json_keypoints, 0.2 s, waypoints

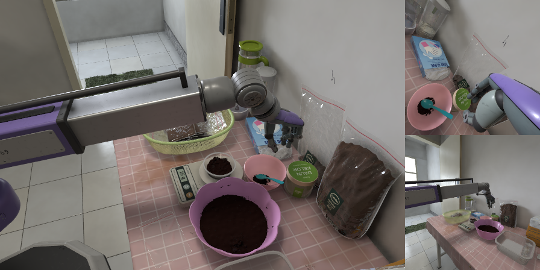R 536 -680 189, -11 -19 -98, 86 -51 0, 23, tips 15 28 122, 23 66 123, 6 67 123, -9 31 78, -18 32 70. Camera -72 -754 727, 67 34 -66, 45 -89 0
{"arm": {"points": [549.5, -657.0, 305.9, 517.5, -668.7, 188.8, 554.8, -691.0, 188.9], "thumb": [15.0, 27.9, 121.8], "index": [23.4, 66.2, 122.9], "middle": [6.0, 66.6, 122.9], "ring": [-8.7, 31.5, 77.7], "little": [-18.4, 31.9, 70.3]}}

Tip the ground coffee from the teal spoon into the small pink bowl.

{"done": true}
